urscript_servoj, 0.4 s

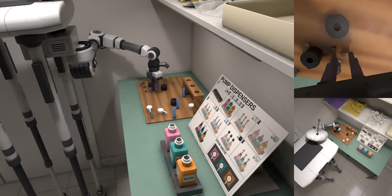R joints -85 96 101 119 90 78 -55, 620 189 41, 0 -1 -100, 37 -93 0, 26. Torso joints 680. Base. Camera 406 -1012 703, 11 85 -52, 98 -17 -6
servoj([-1.4804, 1.6724, 1.7576, 2.0711, 1.5636, 1.3584, -0.9615])
rq_move(195)
set_torso([0.680])
set_base([0.000, 0.000, 0.0000])

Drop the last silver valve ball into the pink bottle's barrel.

servoj([-1.4730, 1.6502, 1.7941, 2.0641, 1.6007, 1.3355, -0.9670])
set_base([0.000, 0.000, -0.0001])
